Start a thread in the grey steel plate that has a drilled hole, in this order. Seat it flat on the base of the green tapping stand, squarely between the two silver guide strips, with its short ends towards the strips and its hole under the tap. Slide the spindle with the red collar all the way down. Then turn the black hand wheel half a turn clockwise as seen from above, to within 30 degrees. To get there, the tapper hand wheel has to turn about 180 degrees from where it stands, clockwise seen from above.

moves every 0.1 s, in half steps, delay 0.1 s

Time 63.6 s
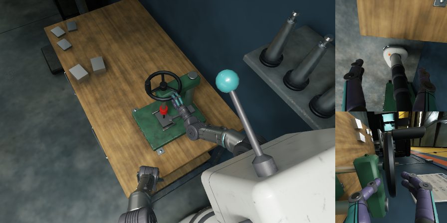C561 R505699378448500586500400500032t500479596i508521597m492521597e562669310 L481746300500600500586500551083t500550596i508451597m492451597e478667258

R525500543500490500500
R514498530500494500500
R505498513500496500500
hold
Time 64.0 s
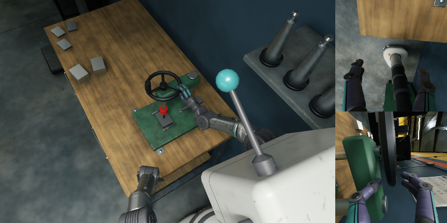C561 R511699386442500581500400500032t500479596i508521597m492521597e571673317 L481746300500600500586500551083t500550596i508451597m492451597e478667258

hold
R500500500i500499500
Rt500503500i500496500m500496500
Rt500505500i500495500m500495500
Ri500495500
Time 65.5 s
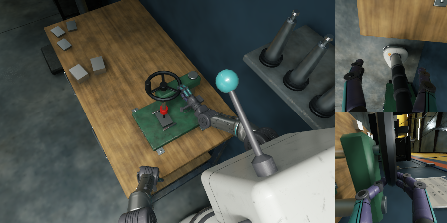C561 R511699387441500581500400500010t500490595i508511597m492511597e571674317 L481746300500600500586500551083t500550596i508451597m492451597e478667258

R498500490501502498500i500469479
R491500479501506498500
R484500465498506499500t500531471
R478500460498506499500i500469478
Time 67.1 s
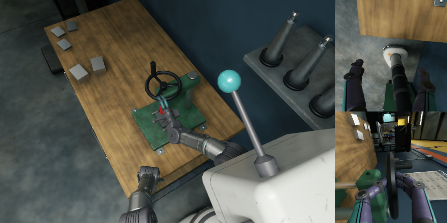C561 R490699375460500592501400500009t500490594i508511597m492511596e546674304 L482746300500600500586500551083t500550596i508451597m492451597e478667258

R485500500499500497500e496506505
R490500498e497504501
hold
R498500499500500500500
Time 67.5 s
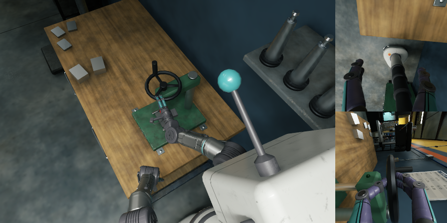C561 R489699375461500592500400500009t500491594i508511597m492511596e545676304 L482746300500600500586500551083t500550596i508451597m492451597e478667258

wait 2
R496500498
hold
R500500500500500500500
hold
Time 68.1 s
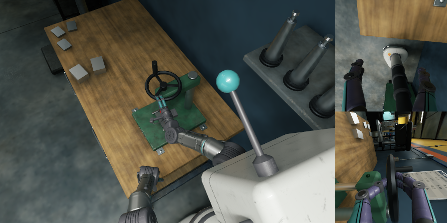C561 R489699375462500592500400500009t500490594i508511597m492511596e545676304 L482746300500600500586500551083t500550596i508451597m492451597e478667258

Rt500530473i500468477
hold
Rt500523485i500477487m500478489
Rt500506497i500494498m500494498
Rt500499500i500501500m500500501
Rm500501500
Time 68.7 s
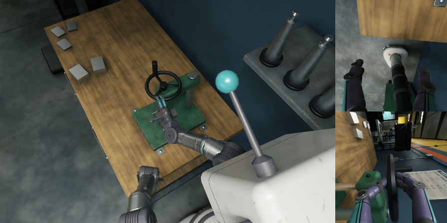C561 R489699375462500593500400500011t500489595i508512597m492512596e545676304 L481746300500600500586500551083t500550596i508451597m492451597e478667258

hold
Rt500500499i500500499m500500499
Rt500497500i500503500m500502500
Rt500491501i500508500m500507500
Rt500486501i500511499m500511500
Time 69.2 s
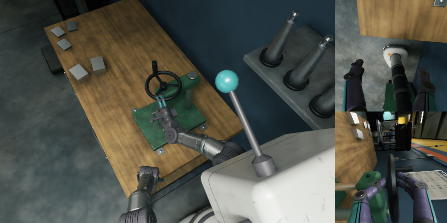C561 R489699375462500592500400500017t500487594i508515597m492515597e545675304 L481746300500600500586500551083t500550596i508451597m492451597e478667258

Rt500489501i500509499m500510500
Ri500506500
hold
R499498497i500501500m500501500
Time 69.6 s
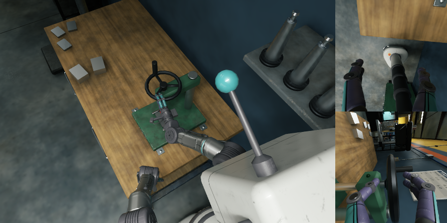C561 R489699375462500592500400500039t500475596i508525597m492525597e545676304 L481746300500600500586500551083t500550596i508451597m492451597e478667258

R498500490500498500500
R501500481500494500500
R511500468500488500500
R521500457500480500500
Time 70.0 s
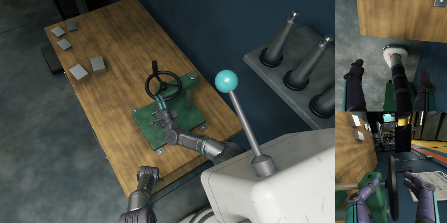C561 R489699372459500591500400500039t500475596i508525597m492525597e546674304 L481746300500600500586500551083t500550596i508451597m492451597e478667258

R525498445500472500500
R525498445500470500500
R521500457500476500500
R512500472500484500500
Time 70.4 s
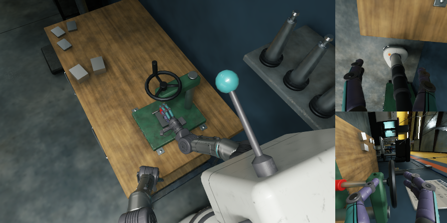C561 R494699361443500582500400500039t500475596i508525597m492525597e555667302 L481746300500600500586500551083t500550596i508451597m492451597e478667258

R505498487500492500500
R502500496
hold
hold
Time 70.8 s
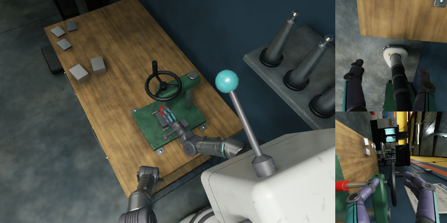C561 R495699359438500579500400500039t500475596i508525597m492525597e559665302 L481746300500600500586500551083t500550596i508451597m492451597e478667258

hold
hold
hold
hold
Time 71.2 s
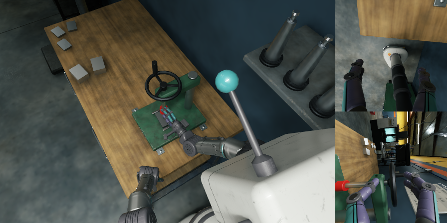C561 R495699359438500579500400500039t500475596i508525597m492525597e559665303 L481746300500600500586500551083t500550596i508451597m492451597e478667258

hold
hold
hold
hold
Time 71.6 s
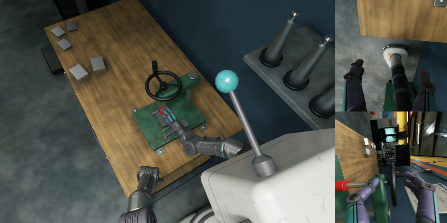C561 R495699359438500579500400500039t500475596i508525597m492525597e559665302 L481746300500600500586500551083t500550596i508451597m492451597e478667258

done
